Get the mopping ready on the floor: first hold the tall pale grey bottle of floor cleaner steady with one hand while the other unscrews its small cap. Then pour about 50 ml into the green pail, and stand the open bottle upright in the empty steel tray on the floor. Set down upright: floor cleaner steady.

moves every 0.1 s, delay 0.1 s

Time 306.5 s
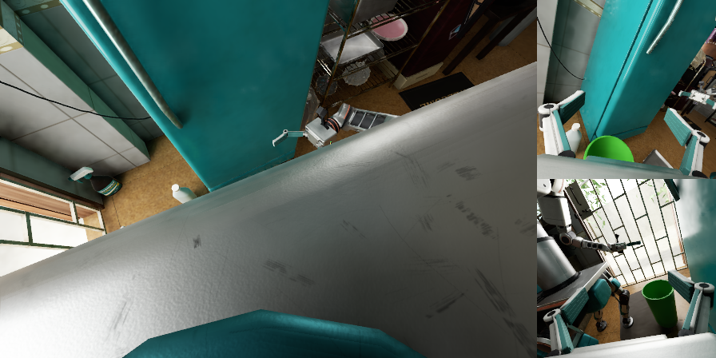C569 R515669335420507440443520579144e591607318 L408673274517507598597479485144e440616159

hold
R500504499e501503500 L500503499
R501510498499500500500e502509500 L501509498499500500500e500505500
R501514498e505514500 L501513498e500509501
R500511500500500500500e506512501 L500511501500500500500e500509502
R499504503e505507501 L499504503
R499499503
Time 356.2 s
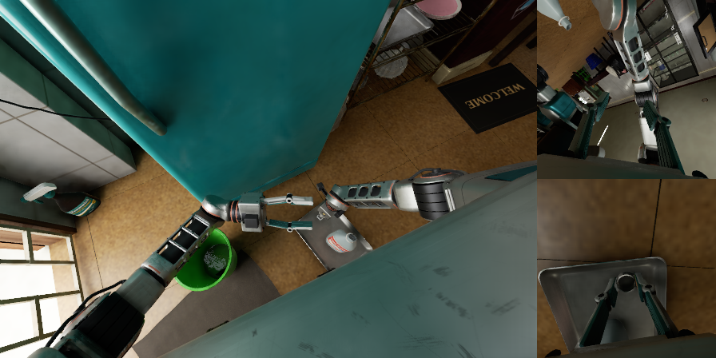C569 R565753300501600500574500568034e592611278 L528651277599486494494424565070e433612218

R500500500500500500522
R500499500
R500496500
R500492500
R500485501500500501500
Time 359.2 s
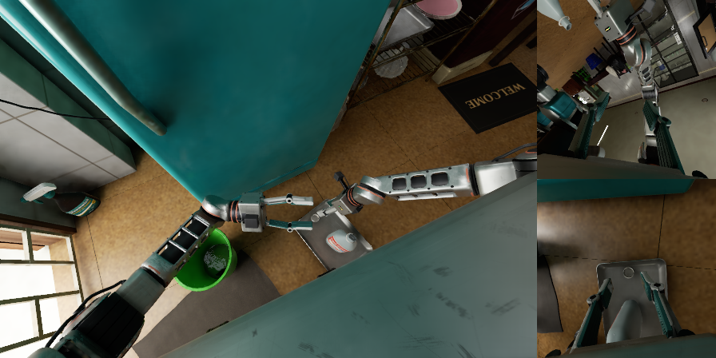C569 R561721298472596503571519567056e629591281 L528651277599486494494424565070e432612218

hold
hold
hold
hold
hold
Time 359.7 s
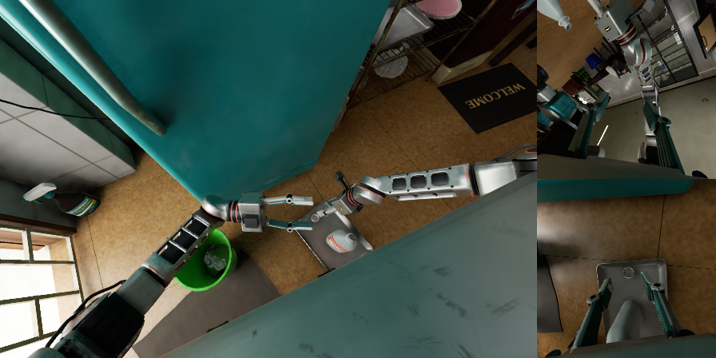C569 R561721298472596503571519567056e629591281 L528651277599486494494424565070e432612218

done
